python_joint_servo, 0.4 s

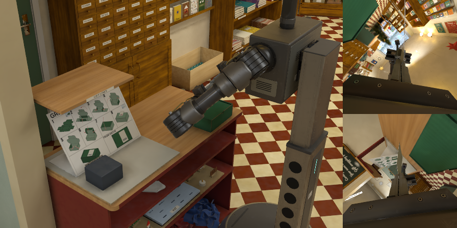R joints 55 49 -91 127 -8 -19 -6, 433 -54 204, 34 85 -41, -51 -20 -84, 0. L joints 40 37 -86 105 9 25 -13, 415 -13 205, 10 -98 17, 51 19 84, 0. Torso joints 823. Base. Camera -655 1751 1213, 52 -69 -50, -80 -60 0
right.servo_j([0.967, 0.857, -1.584, 2.217, -0.139, -0.324, -0.104])
right.gripper.move(0.000)
left.servo_j([0.695, 0.646, -1.509, 1.825, 0.154, 0.444, -0.228])
left.gripper.move(0.000)
torso.move(0.823)
base.move(0.000, 0.000, 0.000)

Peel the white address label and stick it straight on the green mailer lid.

right.servo_j([0.969, 0.857, -1.585, 2.217, -0.142, -0.325, -0.102])
left.servo_j([0.696, 0.646, -1.508, 1.825, 0.154, 0.444, -0.226])
left.gripper.move(0.024)
